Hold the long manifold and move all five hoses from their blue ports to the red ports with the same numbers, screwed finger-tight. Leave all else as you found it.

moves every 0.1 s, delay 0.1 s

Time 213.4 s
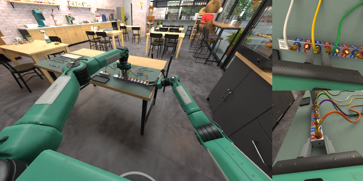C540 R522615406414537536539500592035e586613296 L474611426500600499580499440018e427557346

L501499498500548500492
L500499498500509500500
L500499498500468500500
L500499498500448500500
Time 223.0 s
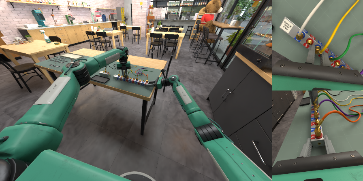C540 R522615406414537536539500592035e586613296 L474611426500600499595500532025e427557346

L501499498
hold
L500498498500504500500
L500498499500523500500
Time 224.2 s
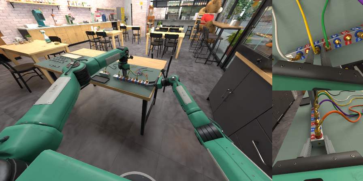C540 R522615406414537536539500592035e586613296 L474611426500600498543498410016e427558346

L500499499500468500500
L500499498500448501500e506496501
L500499498500445501500
L500499498500445500493
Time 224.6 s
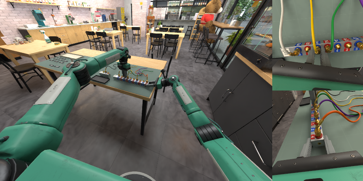C540 R528615404414537536538500592035e592612295 L480611425500600498588499453015e433556344

L500499498500444500500
L500499498500444501500
L500499498500448501510
L501499498500468500503
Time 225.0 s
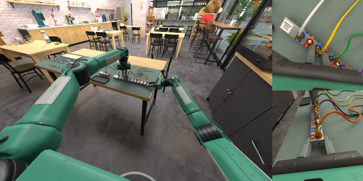C540 R528615404414537536538500592035e592613295 L480611425500600499594500533019e433557344

L501499498500489500500
hold
L500498499500504500500
L500498499500523500500
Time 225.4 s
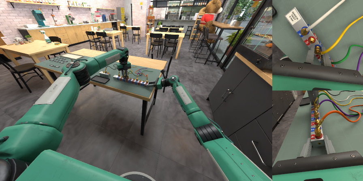C540 R528615404414537536538500592035e592613295 L480612425500600499592500540018e433557344

L500499498500544500500
L500499498500554500500
L500499498500555500500
L501499498500555500500
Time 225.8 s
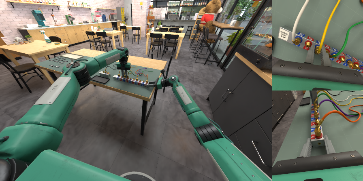C540 R528615404414537536538500592035e592613295 L480612425500600498595500468018e433557344

L500499499500556499500
L500498499500556499500
L500499498500548500492
L501499498501508500500
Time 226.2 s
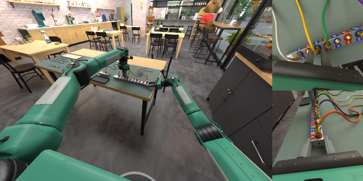C540 R528615404414537536538500592035e592613295 L480611425500600498543498410015e433557344

L500499498500467500500
L500499498500449500500
L500499498500444500493
L500499498500444500500
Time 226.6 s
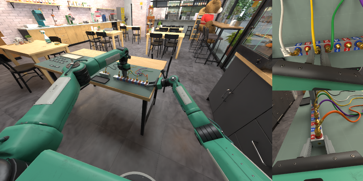C540 R527615404414537536538500592035e592613295 L480611425500600499588499453015e432557344

L501499498500444501500
L501499498500444501500
L501499498500449500510
L500499498500469500503
